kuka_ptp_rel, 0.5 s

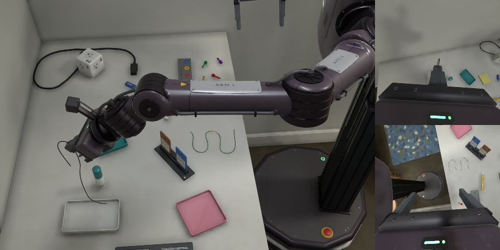R joints 169 9 -145 128 10 44 -54, 312 19 360, -15 32 -94, 99 9 -13, 110. L joints 116 59 -122 60 -41 17 -85, 718 510 351, 71 -8 -70, -11 -99 0, 0. Torso joints 785. Base. Camera 365 1060 1156, 10 -62 -78, -99 -14 -1

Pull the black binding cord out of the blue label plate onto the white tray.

L: PTP_REL {A1 -1.17, A2 -0.45, A3 0.00, A4 -1.15, A5 1.11, A6 0.62, A7 -0.16}
